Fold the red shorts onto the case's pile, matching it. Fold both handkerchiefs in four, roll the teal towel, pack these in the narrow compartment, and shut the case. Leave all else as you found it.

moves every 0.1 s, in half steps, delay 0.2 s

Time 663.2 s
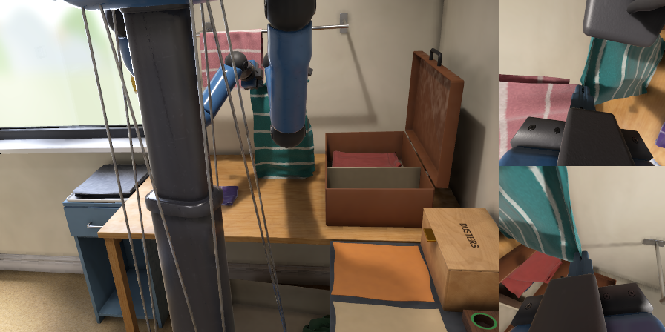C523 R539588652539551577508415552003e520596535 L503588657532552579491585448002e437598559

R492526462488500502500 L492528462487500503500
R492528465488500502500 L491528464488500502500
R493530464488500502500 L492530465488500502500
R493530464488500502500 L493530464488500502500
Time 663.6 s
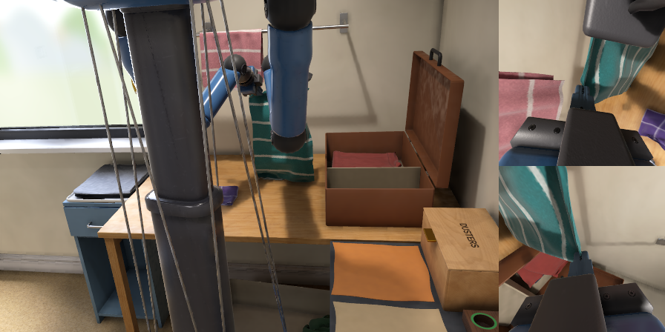C523 R537594644538558572509420560003e520597530 L501594649531560574490579440002e435600555

R493530464488500502500 L493530464488500502500
R493530464488500502500 L493530464487498503500
R495530463488500502500 L493530464487500503500
R495530463487500503500 L493530464490500503500
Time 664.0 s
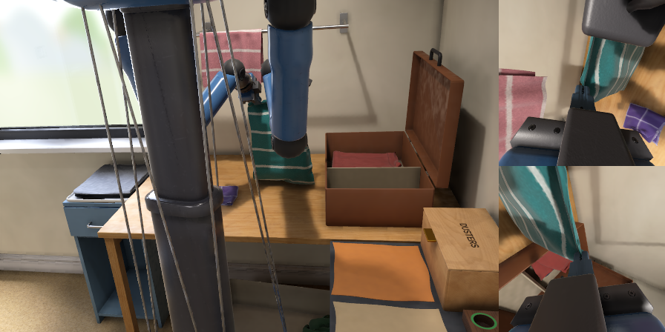C523 R535601636537565567510426566003e520599525 L500601641530566568489574433002e432600552

R493530464487500503500 L493530464488500502500
R493532464488500502500 L492530462488500502500
R493530464488500502500 L493530464488500502500
R493530464488500502500 L493530464488500502500
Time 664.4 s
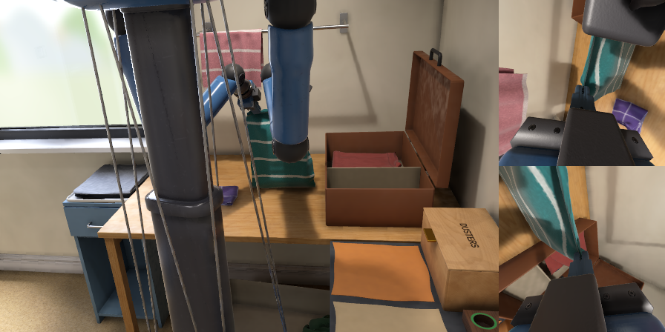C523 R534608628536571560511432573003e520600519 L498608633529573562488567427002e428601548

R493530464488500502500 L493530464488500502500
R495530463488502502500 L492530462488500502500
R493530464488502502500 L492530462487500503500
R493530464487500500500 L493530464487500503500
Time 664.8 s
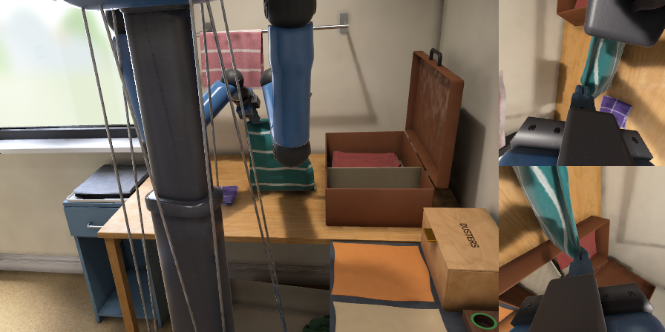C523 R533615618535577553512440579003e520601514 L497615624528579555487560421002e425602544

R493530464488500502500 L493532464490500503500
R495530463488500502500 L493530464488500502500
R495530463488500502500 L493530464488500502500
R493530464488500502500 L493530464488500502500
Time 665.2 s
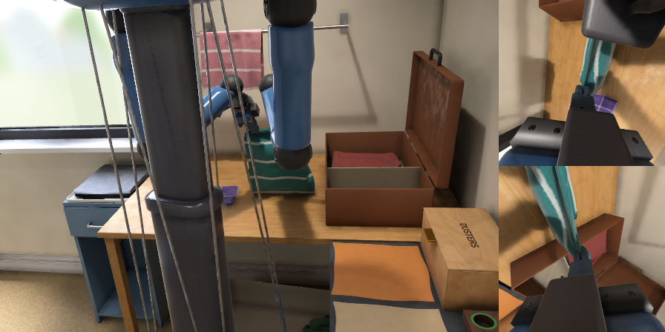C523 R532621611534581547513446583003e521601509 L496621617527583549486554417002e421602542

R493530464488500502500 L493530464488500502500
R493532464487500503500 L493532464488500502500
R495532465488500502500 L493532464488500502500
R495532465488500502500 L492532465488500502500
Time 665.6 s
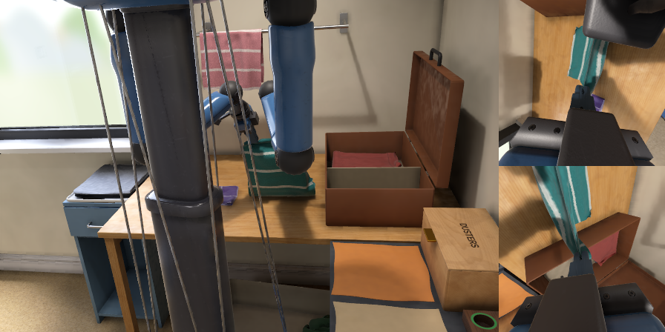C523 R530628603533586540514454588003e522602504 L494628609526587541486546412002e418602539

R495534465488500502500 L493532467488500502500
R493532467488500502500 L493532467490500503500
R493534467488500502500 L493534467490500503500
R495534465488500502500 L493534467488500502500
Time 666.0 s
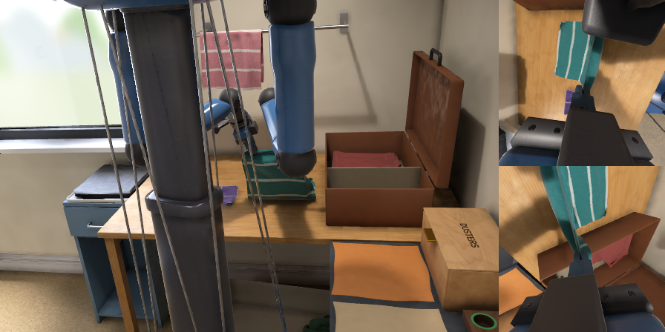C523 R529635596532589532514462591003e522602499 L493635602525591534485538409002e414601537

R495532465488500502500 L493534467488500502500
R495532465488500502500 L495534465488500502500
R494534468488500502500 L495532465488500502500
R494534468491500502500 L493532467488500502500
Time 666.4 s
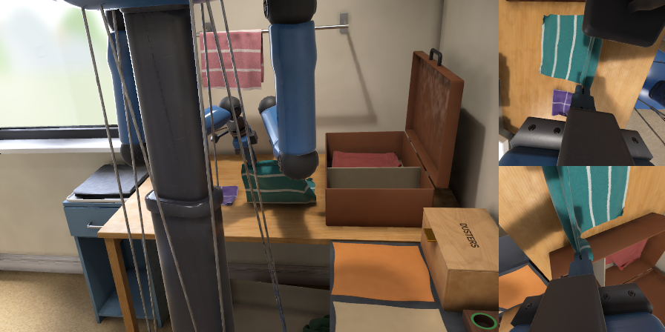C523 R527644587531592523515471595003e523601496 L492644593523594525485529406002e412601535

R495534465491500502500 L494534468488500502500
R495532465488500502500 L493534467488500502500
R494532468488500502500 L493532467490500503500
R493534467488500502500 L493532467490500503500
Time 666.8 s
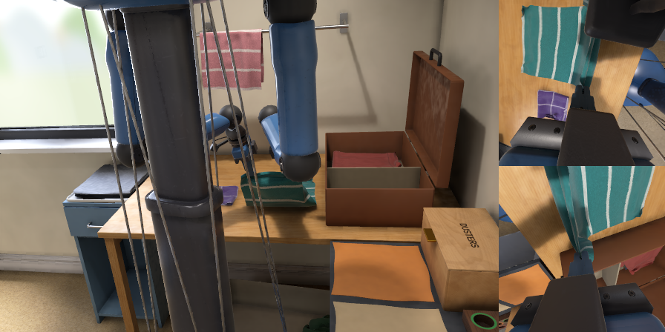C523 R526651581530594517515477596003e524601492 L491651587522596518485522404002e409601534

R495534465488500502500 L493534467488500502500
R496532467488500502500 L493532467488500502500
R494532468488500502500 L495532465488500502500
R495532465488500502500 L493532467488500502500
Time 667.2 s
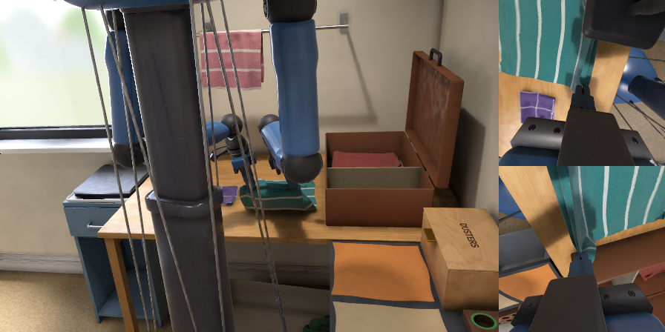C523 R525658573528595509515486598003e524601490 L489658579520597510484514402002e407600534

R495532465488500502500 L493532467488500502500
R494530468491500502500 L494530468491500502500
R497518481496500501500 L496518480
R499506493497500500500 L498506494497500500500
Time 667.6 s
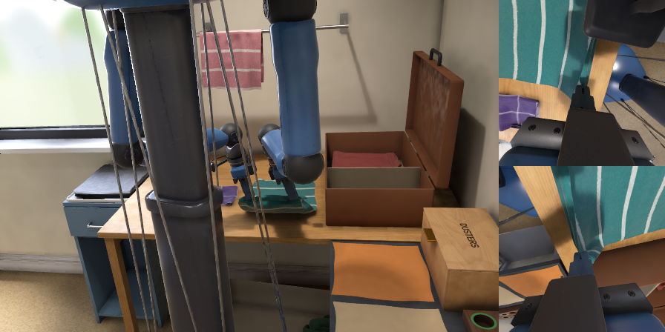C523 R524665566527596501515495599003e525600487 L488665572519598502484505401002e406600534

hold
hold
hold
hold
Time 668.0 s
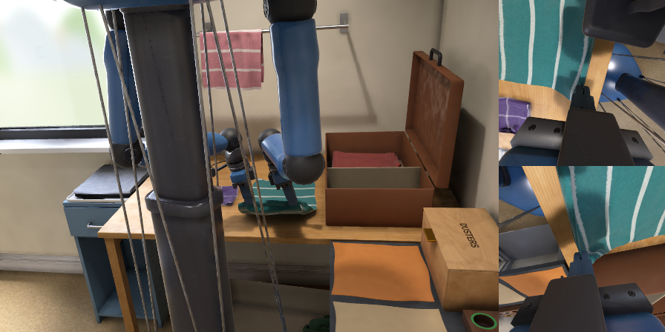C523 R524667564527596499515496599003e525600487 L488667570519598500484503401002e406600534

hold
L500498503
hold
L500500500
hold
